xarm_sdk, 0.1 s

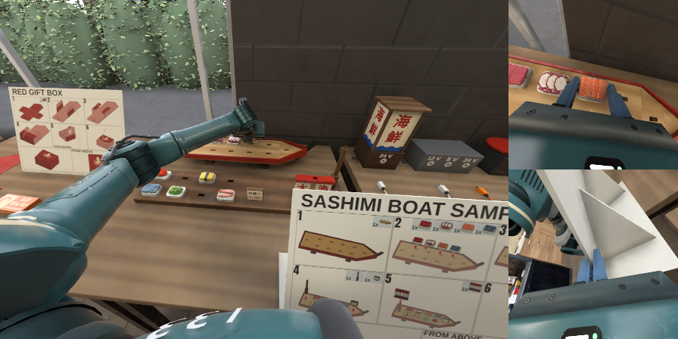R 337 -363 907, -47 77 -44, 83 21 -51, 3. L 724 264 846, 70 18 -69, 25 -97 0, 51. Base. Head 20 40. Camera 110 29 1219, 73 26 -64, 34 -94 0
right.set_servo_cartesian([336.9, -363.1, 906.8, -130.6, -47.6, 63.6])
right.set_gripper_position(21)
left.set_servo_cartesian([723.7, 263.7, 845.6, 179.8, -46.3, 14.4])
left.set_gripper_position(392)
base.move(0.0, 0.0, 0.0)
head.move(19.8, 39.6)

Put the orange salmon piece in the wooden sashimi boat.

right.set_servo_cartesian([336.7, -363.0, 907.4, -130.0, -47.9, 63.1])
right.set_gripper_position(3)
left.set_servo_cartesian([723.7, 263.7, 840.6, 179.8, -46.3, 14.4])
left.set_gripper_position(313)
base.move(-0.1, 0.0, 0.0)
head.move(19.8, 39.5)
